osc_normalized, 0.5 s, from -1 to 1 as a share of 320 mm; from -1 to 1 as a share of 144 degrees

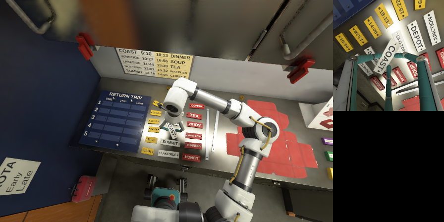R 484 -2 84, 0 0 -100, 48 -88 0, 40, tips 0 -29 200, 22 13 199, -22 13 199. Base. Camera 216 1 819, 45 5 -89, 10 -99 0

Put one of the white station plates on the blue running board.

[0.007, 0.000, 0.001, -0.002, -0.002, 0.209, 0.71, 0.000, 0.000, 0.000, 0.000, 0.000, 0.000, 0.000, 0.000, 0.000, 0.000, 0.000, 0.000]
